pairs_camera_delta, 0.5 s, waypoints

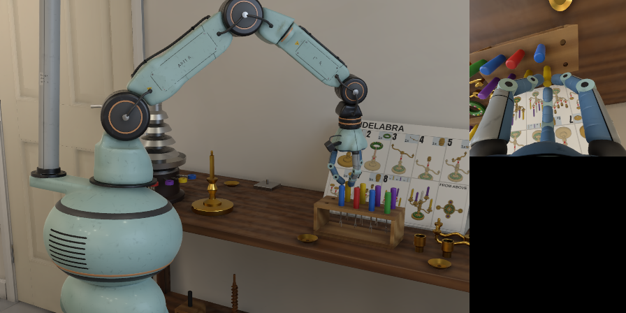R 309 65 1761, 2 96 28, -27 -26 93, 16, tips 0 -16 146, 14 8 145, -14 8 145. Base. Camera 626, 0 -97 -24

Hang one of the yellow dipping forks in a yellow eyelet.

position x=+0 y=+4 z=+1 rotation rx=+0.0 ry=+0.0 rz=-0.1 grip=-16 thumb thumb_x=+0 thumb_y=+11 thumb_z=-4 index index_x=-13 index_y=-7 index_z=-6 middle middle_x=+12 middle_y=-7 middle_z=-6 | base forward=+0 left=+0 turn_left=+0.0
